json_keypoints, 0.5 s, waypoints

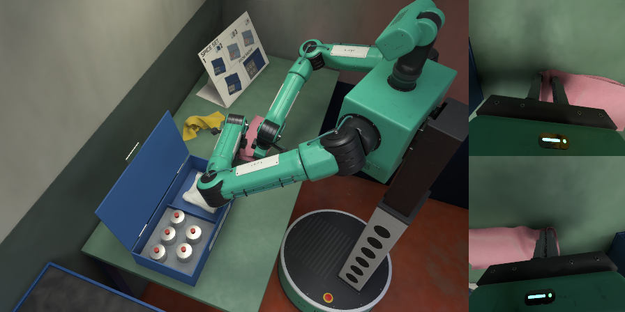R 443 142 869, 19 1 -98, -34 94 -6, 2. L 531 183 863, 2 -4 -100, 34 -94 5, 22. Base. Camera -140 946 2135, 41 -46 -78, -75 -66 -1
{"right": {"points": [419.8, 141.4, 986.4, 446.5, 131.8, 869.2, 439.0, 152.6, 867.9]}, "left": {"points": [529.3, 188.3, 982.9, 538.6, 163.3, 864.0, 524.1, 202.7, 862.0]}, "base": [0.0, 0.0, 0.000]}

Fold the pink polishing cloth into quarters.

{"right": {"points": [420.3, 141.4, 986.2, 446.5, 132.7, 869.0, 439.7, 151.7, 867.8]}, "left": {"points": [531.6, 183.0, 978.0, 538.1, 164.4, 858.8, 528.3, 191.1, 857.4]}}
